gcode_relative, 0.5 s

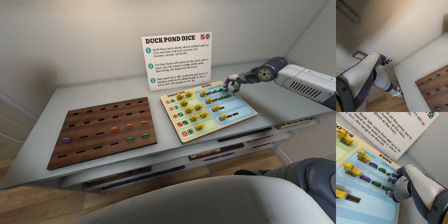R 506 -471 864, 1 0 -100, 100 4 1, 27, tips 15 25 124, 25 66 126, 7 67 125, -10 41 59, -22 40 53. L 607 380 1218, 0 0 -100, -100 0 0, 96, tips 15 12 123, 21 -106 124, 4 -106 125, -13 -107 122, -28 -104 102. Base. Head -15 51. Camera 123 -19 1286, 61 -16 -78, -25 -97 0

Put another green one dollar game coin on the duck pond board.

T1 G91 G1 X-21.8 Y92.4 Z29.5 A0.0 B0.0 C0.0 S29.6
T1 M100 (index) -0.9 -0.5 -0.9
T1 M100 (ring) 0.1 0.0 1.3
T1 M100 (little) 0.5 -1.3 4.0
